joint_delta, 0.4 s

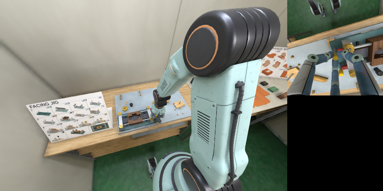R joints -4 20 135 -2 18 -39, 327 24 83, 0 0 -100, 71 70 0, 10, tips 0 -12 146, 11 6 146, -12 7 146. Torso joints 290. Base. Camera 44 192 734, 59 -15 -79, -24 -97 0

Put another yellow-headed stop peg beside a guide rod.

R499501500495499506507t500495500i504502500m496502500 B500500500
